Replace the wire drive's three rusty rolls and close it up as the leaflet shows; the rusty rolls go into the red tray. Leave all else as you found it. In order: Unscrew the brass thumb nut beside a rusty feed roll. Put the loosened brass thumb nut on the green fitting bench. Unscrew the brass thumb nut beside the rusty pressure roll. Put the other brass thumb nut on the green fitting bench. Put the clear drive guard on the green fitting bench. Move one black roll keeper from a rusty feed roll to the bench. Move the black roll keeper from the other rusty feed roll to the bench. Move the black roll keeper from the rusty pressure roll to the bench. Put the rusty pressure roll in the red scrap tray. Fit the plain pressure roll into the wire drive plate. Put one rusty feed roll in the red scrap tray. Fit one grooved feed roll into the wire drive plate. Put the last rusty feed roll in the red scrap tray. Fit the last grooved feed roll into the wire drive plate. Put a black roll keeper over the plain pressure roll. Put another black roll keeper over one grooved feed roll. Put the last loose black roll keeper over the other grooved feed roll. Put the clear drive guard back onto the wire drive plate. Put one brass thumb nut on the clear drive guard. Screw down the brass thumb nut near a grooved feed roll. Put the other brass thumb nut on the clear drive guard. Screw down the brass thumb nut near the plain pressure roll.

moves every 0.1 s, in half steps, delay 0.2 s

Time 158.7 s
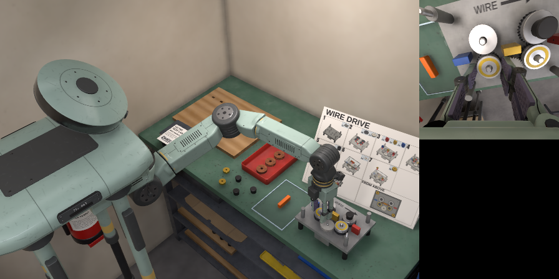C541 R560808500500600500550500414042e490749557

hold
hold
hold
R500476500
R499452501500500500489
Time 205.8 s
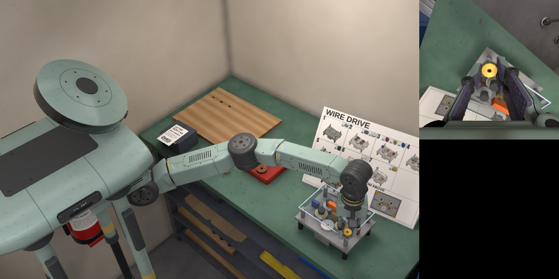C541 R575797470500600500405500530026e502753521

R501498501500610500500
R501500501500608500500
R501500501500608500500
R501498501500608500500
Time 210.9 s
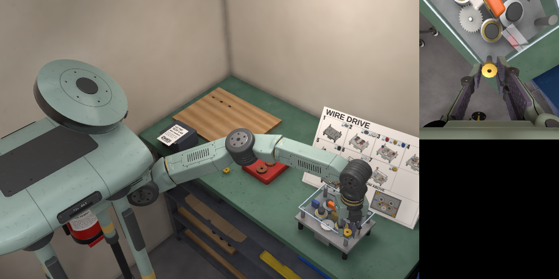C541 R574797471500600500600500497026e500747521

R500500500500612500500
R500500500500612500500
R500500500500610500500
R500500500500612500500
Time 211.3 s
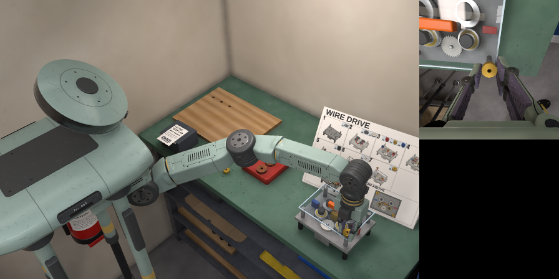C541 R575797471500600500566500425026e501749521

R500500500500610500500
R500500500500610500500
R500500500500614500500
R499500501500612500500
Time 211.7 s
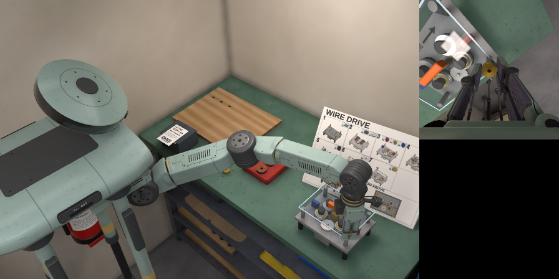C541 R575797471500600500490500400026e501750521

R499500501500614500500
R499500501500610500500
R499500501500612500500
R500500503501610501500
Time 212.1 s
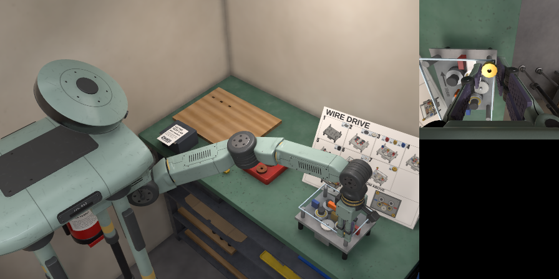C541 R575797471500600500420500440026e501751522

R500500503501612501500
R500500503500612500500
R500500503500612500500
R500500503500612500500
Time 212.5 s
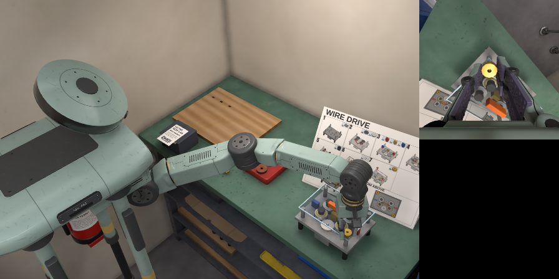C541 R575797470500600500401500517026e502752521

R500500503501612499500
R500500503501614499500
R500500503500612500500
R501500501500610500500
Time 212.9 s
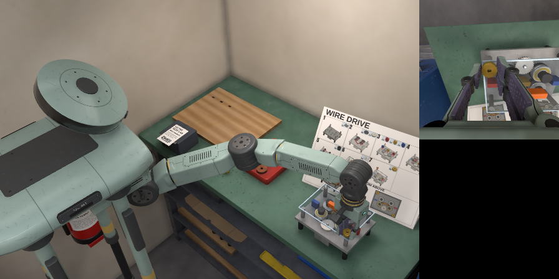C541 R575797470500600500445500584026e502753521

R501500501500612500500
R501500501500604500500
R501500501500564500500
R501500501500524500500
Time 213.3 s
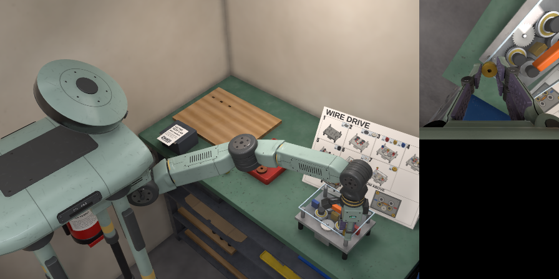C541 R574797470500600500523500597026e502754521

hold
hold
R501500501499498499515
R501500501499488499510
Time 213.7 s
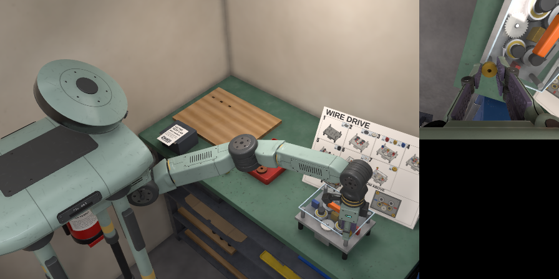C541 R574797471499600500542500591026e502754521

R501500501500450500500
R500500500500412500500
R500498500500394500500
R500500500500386500500
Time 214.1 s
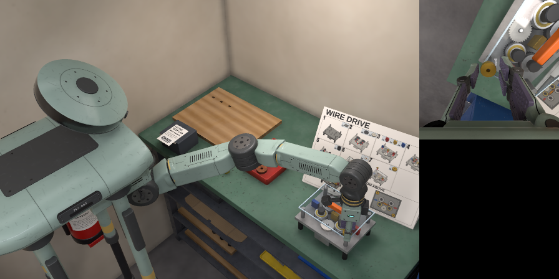C541 R575797471500600500519500598036e502754522

R501500499500388500500
R501500499500390500500
R500500500500388500500
R500500500500388500500
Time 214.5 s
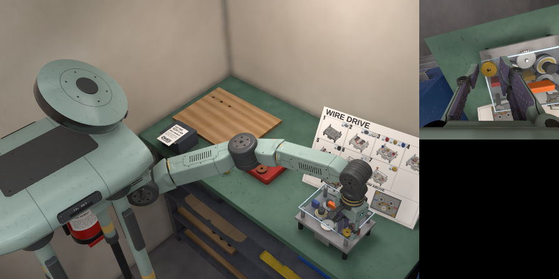C541 R575797471500600500441500581036e502753522

R500500500500386500500
R500500500500390500500
R500500500500390500500
R500498500500388500500
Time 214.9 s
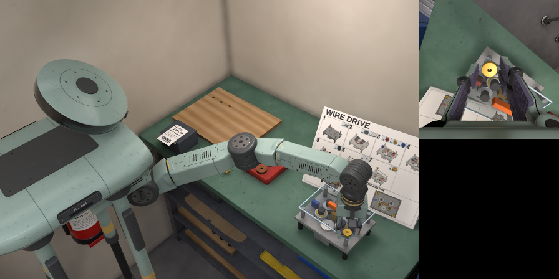C541 R575797471500600500401500513036e502752521

R499500501500390500500
R499500501500386500500
R500500500500388500500
R500500500500388500500
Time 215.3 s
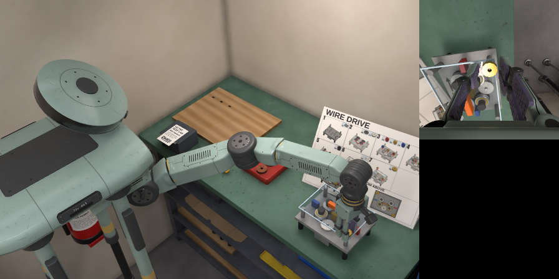C541 R575797471500600500423500436036e501751521

R500500500500390500500
R500500500500390500500
R500500500500388500500
R500500500500388500500
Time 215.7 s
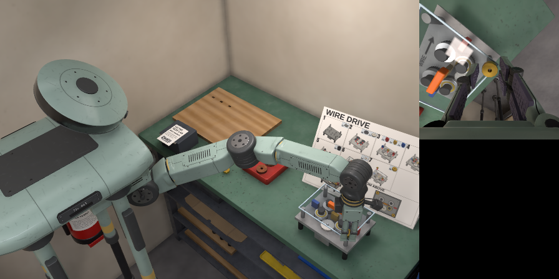C541 R575797471500600500494500400036e501750521

R500500500500386500500
R500500500500388500500
R499500499500390500500
R500500500500390500500
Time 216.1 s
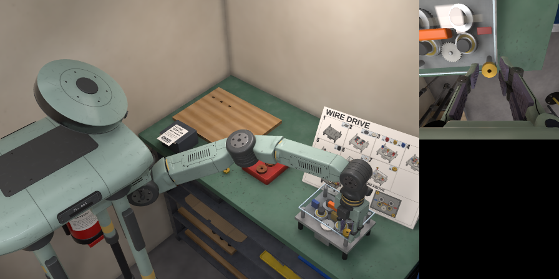C541 R575797471500600500570500428036e501749521

R500500500500388500500
R500498500500388500500
R500500500500388500500
R500500500500396500482
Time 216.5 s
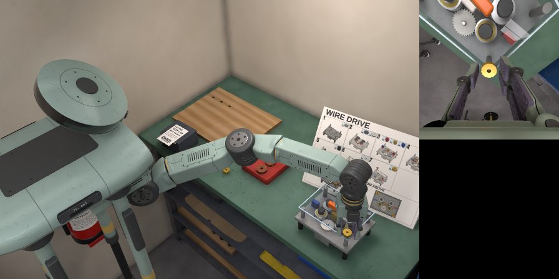C541 R575797471500600500600500501036e500748521

R500500500500438500500
R500500500500486500500
R500500500500544500500
R501500501500588500500
